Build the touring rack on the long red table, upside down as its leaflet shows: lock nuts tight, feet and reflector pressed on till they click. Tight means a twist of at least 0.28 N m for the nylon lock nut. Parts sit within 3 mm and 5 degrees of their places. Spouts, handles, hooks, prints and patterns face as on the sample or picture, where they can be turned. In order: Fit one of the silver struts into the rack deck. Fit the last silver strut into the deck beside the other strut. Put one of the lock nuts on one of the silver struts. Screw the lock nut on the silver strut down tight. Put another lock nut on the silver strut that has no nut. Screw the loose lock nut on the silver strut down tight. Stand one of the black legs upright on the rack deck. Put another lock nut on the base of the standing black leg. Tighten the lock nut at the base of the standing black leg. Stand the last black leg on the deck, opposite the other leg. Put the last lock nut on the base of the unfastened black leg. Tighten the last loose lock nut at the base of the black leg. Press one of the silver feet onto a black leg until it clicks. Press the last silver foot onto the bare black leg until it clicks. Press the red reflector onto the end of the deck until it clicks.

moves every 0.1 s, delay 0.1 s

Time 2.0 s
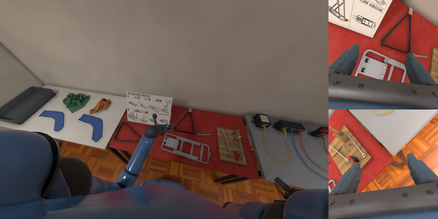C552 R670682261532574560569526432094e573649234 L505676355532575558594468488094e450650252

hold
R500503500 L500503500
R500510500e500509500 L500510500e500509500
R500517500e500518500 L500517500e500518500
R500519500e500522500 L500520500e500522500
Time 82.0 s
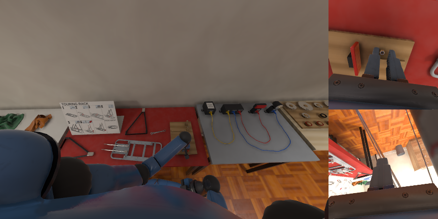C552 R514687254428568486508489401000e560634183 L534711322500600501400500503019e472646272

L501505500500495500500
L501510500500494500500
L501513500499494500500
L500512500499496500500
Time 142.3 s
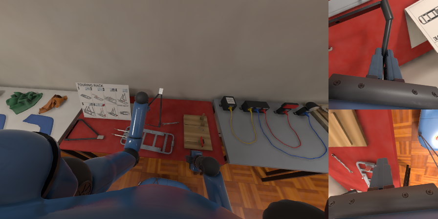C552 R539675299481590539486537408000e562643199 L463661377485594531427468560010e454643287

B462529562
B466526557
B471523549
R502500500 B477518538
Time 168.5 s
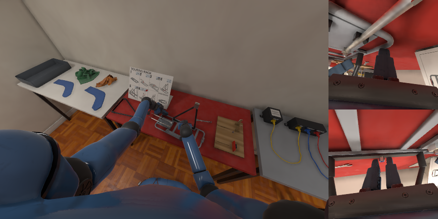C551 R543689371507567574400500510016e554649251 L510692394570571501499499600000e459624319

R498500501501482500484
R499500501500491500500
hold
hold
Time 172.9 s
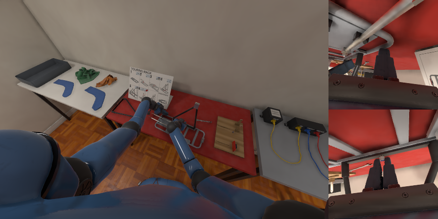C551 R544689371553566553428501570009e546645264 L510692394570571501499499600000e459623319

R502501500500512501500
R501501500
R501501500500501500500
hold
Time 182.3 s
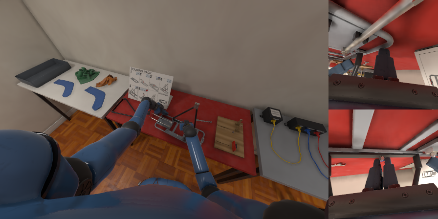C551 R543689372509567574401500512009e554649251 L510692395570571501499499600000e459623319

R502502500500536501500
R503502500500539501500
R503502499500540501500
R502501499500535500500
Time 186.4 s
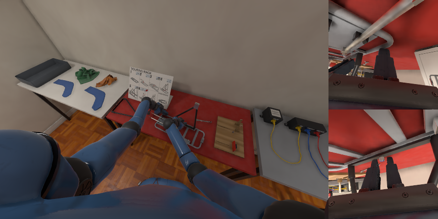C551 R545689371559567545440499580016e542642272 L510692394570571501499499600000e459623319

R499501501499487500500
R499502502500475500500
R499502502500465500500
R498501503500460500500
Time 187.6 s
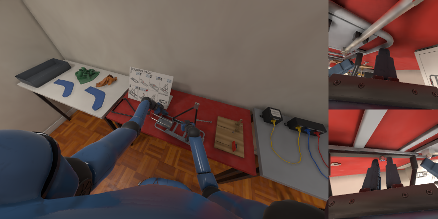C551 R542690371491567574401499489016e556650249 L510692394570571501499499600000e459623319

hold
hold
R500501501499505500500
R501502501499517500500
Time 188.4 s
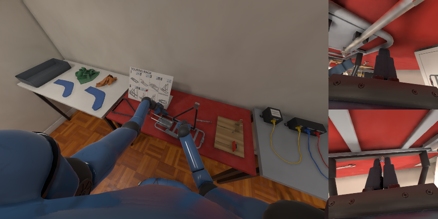C551 R543690372523567570405500531009e553649252 L510692395570571501499499600000e459623319

R503502499500540501500
R502501499500535500500
R501501499500525500510
R501501500500513501507
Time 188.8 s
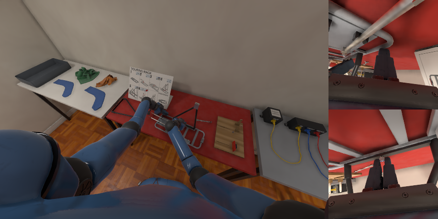C552 R545690371556567549434500575009e544644268 L510692394570571501499499600000e459623319

R500500500500505501500
hold
R500501501500498500500
R500502502500487500500
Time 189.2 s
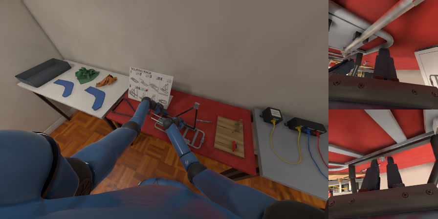C551 R544690371559567546439500579016e542642271 L510692394570571501499499600000e459623319

R499502503500475500500
R498501503499465500500
R497501503500460500500
R498501502500461500500
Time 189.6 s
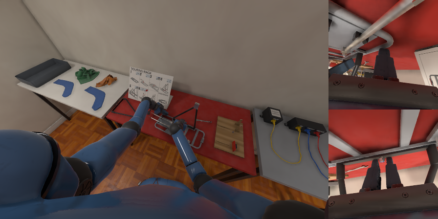C551 R544690371536568564413500549016e548647261 L510692394570571501499499600000e459623319

R498500501500465500500
R497500502501469500500
R497500501501473500500
R498500501500481500484
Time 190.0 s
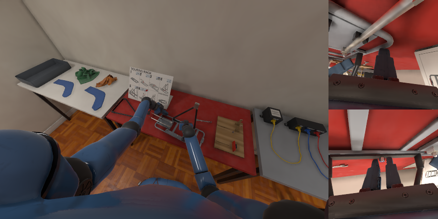C551 R543690371497567574400499496016e555650249 L510692394570571501499499600000e459623319

R499500501500491500500
hold
hold
hold
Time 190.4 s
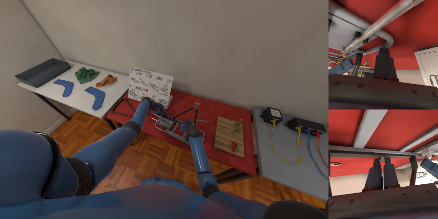C551 R542690372491567574401500488009e556650249 L510692394570571501499499600000e459623319

hold
R500502501499506500500
R501502501499518500500
R502502501499528500500
R502502501499533500500
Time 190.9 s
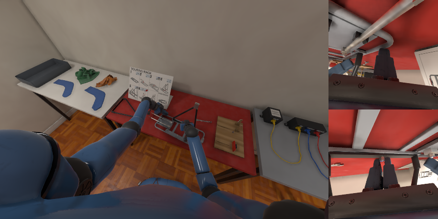C551 R543690372500567574400500500009e555650249 L510692395570571501499499600000e459623319

R502502500499536500500
R503502500500539501500
R503502499500540501500
R502501499500534500500
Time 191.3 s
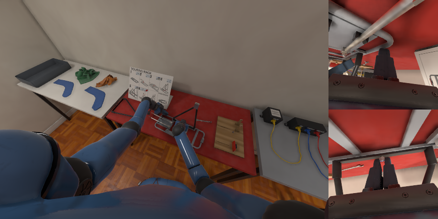C551 R544690371538567564414500551009e549647259 L510692394570571501499499600000e459623319

R501501499500525500500
R501501500500514501500
hold
hold
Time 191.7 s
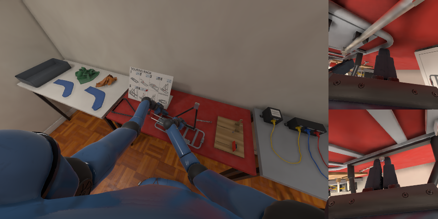C552 R545690371559567545440500580009e542642272 L510692394570571501499499600000e459623319

R500501501500501500510
R500501501500501500507
hold
hold
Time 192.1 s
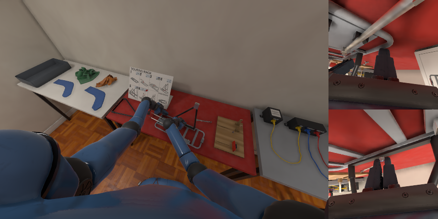C551 R544690371560567545440500580013e541642272 L510692394570571501499499600000e459623319

R500500501500498500500
R499501501500487500500
R499502502500475500500
R499501503499465500500
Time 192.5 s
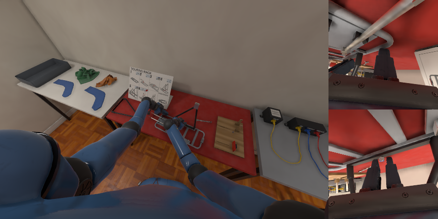C552 R544690371556567549434500575016e543643269 L510692394570571501499499600000e459623319

R498501503499460500500
R497501502500461500500
R497500501501464500500
R497500501501469500500
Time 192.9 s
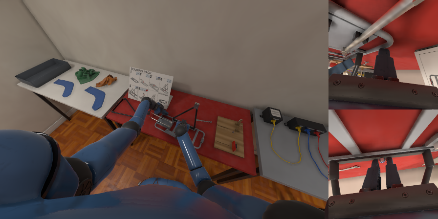C551 R543690371521568570404500529016e552649253 L510692395570571501499499600000e459623319

R498500501500474500500
R498500501500481500484
R499500502500490500500
R499501501
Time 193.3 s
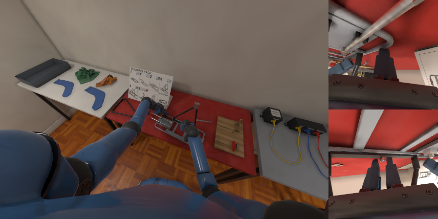C551 R543690371493567574400499490016e556650249 L510692394570571501499499600000e459623319

hold
hold
hold
R500502501500506500500
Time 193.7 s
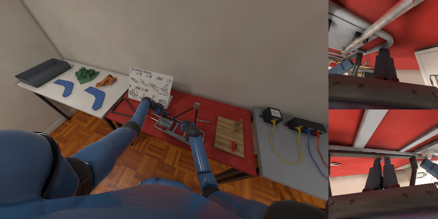C551 R542690372491567574401500488009e556650249 L510692394570571501499499600000e459623319

R501502500500518500500
R502502500499528500500
R502502500499533500500
R502502500499536500500
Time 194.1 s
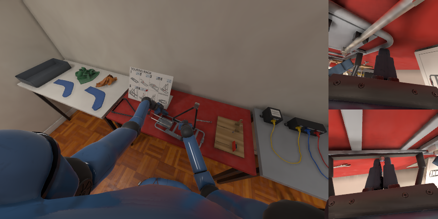C551 R543690371513567573402500518009e554649250 L510692394570571501499499600000e459623319

R503502500500540500500
R503502499500541501500
R502501499500534501500
R501501499500525500510
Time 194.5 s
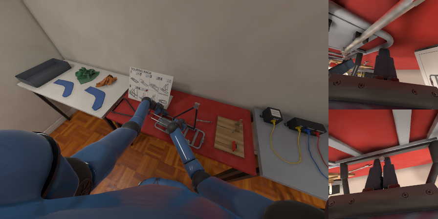C551 R545690371554567551431500572009e544644267 L510692394570571501499499600000e459623319

R500501500500514500507
R500501500
hold
hold
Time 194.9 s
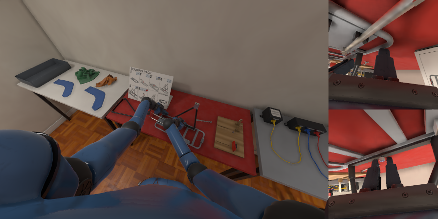C551 R544690370560567545440500580016e541642272 L510692394570571501499499600000e459623319

hold
R500501501500498500500
R500501502500487500500
R499501503500475500500
R498501503500465500500
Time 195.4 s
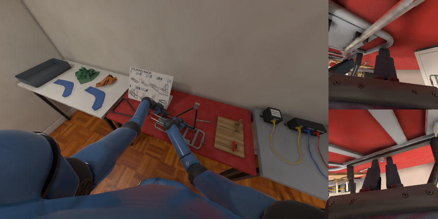C552 R544690371556567549434500575016e543643269 L510692394570571501499499600000e459623319

R497501503500460500500
R498501502500461500500
R498500501500465500500
R497500501500469500500
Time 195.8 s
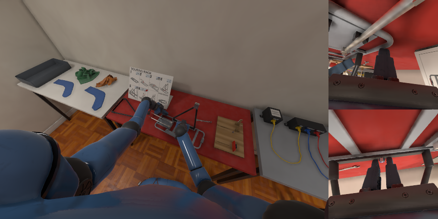C551 R543690371516567572403500523016e554649251 L510692395570571501499499600000e459623319

R497500501500473500500
R498501501500481500484
R499500502501491500500
R499501501
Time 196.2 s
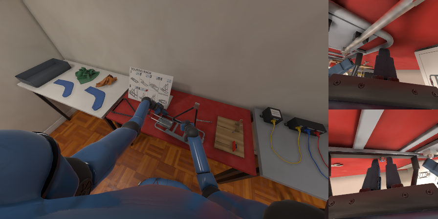C551 R542690371492567574400499490016e556650249 L510692394570571501499499600000e459623319

hold
hold
hold
R500501501499506500500
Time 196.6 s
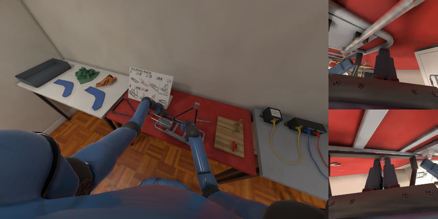C551 R542690371491566574401500488009e556650249 L510692394570571501499499600000e459623319

R501502501499517500500
R502502501499527500500
R502502500499533500500
R502502500499536501500
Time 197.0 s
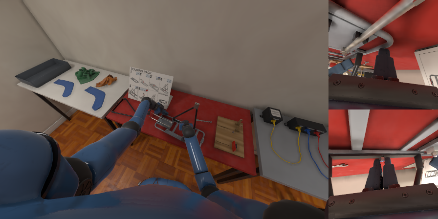C551 R543690372509567574401500511009e554649250 L510692395570571501499499600000e459623319

R503502500500540501500
R503502499500541500500
R502501499500534500500
R501501499500525501500
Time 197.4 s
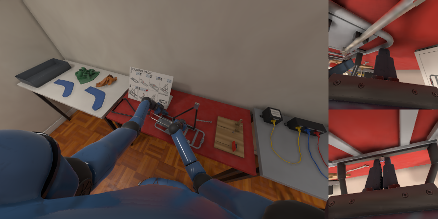C551 R544690371551567554427500568009e544644267 L510692394570571501499499600000e459623319

R501501500500514501500
hold
hold
R500501501500501500510
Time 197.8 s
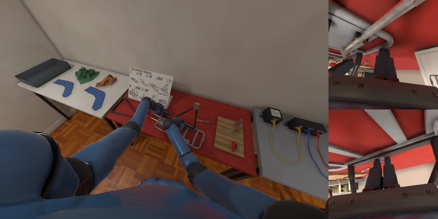C551 R545690371559567545440500580009e542642272 L510692394570571501499499600000e459623319

R500501501500501500507
hold
hold
R500501501500500500500
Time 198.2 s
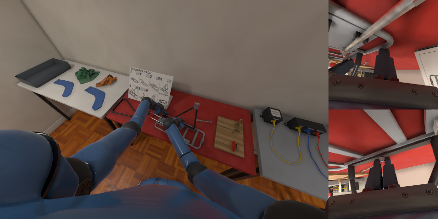C551 R545690371559567545440500580010e541642272 L510692394570571501499499600000e459623319

R500500501
R500500501500498500500
R499501501500487500500
R499501502499475500500
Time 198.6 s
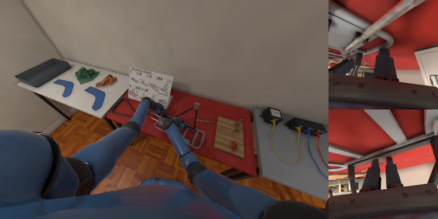C551 R544690371559567546439500579016e542642271 L510692394570571501499499600000e459623319

R499502502499465500500
R497501503500460501500
R497501502501461500500
R497500502501465500500
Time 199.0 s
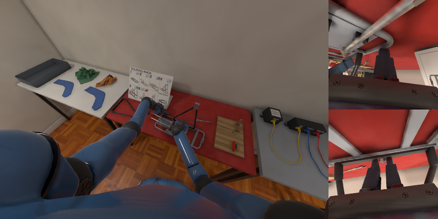C551 R544690371531568567409500542016e550648256 L510692394570571501499499600000e459623319

R497500501500469500500
R498500501500474500500
R499501501500481500484
R499500501500490500500
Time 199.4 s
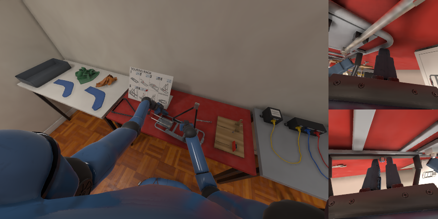C551 R543690371497567574400499497016e555650249 L510692394570571501499499600000e459623319

R499501501
R500501501500500499500
hold
hold
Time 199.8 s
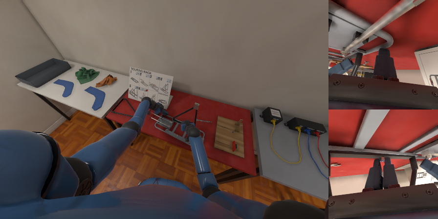C551 R542690371491567574401500488009e556650249 L510692394570571501499499600000e459623319

R500501501500506500500
R501502501499518500500
R502502501499528500500
R502502501500533500500
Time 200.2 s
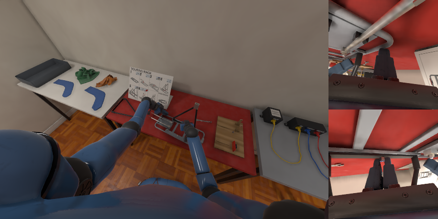C551 R543690371500567574400500500009e555650249 L510692395570571501499499600000e459623319

R502502500500536501500
R503502500500539501500
R503502500500540501500
R502501499500534501500
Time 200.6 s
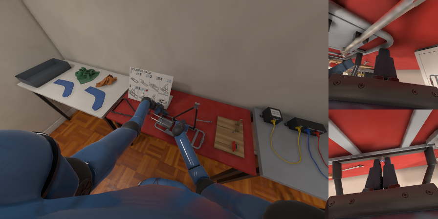C551 R544690371538567564414500551009e549647259 L510692394570571501499499600000e459623319

R501501500500525500510
R501501500500514500507
hold
hold
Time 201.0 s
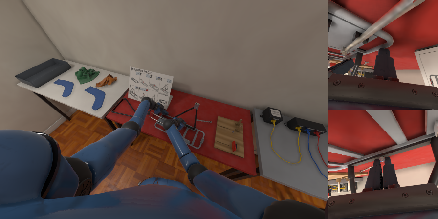C552 R545690370560566545440500580017e542642271 L510692394570571501499499600000e459623319

R500500501499498501500
R499501502499488500500
R498501503500475500500
R498502502500465500500
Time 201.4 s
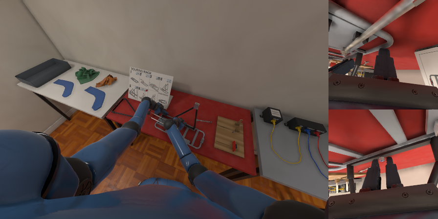C552 R544690371556567549434500575016e543643269 L510692394570571501499499600000e459623319

R498501502500460501500
R498501502500461500500
R497501502500464500500
R497500502500469500500
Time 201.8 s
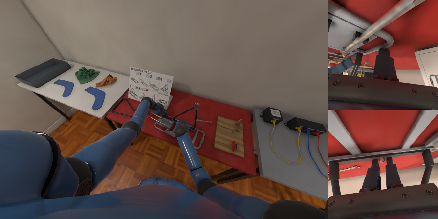C551 R543690371521567571404500529016e552649253 L510692395570571501499499600000e459623319

R498500501501474500500
R498500501501481500484
R499500501500491499500
hold
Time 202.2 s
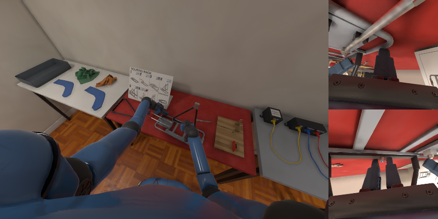C551 R542690371491567574401499489016e556650249 L510692394570571501499499600000e459623319

hold
hold
hold
R500502501500505500500
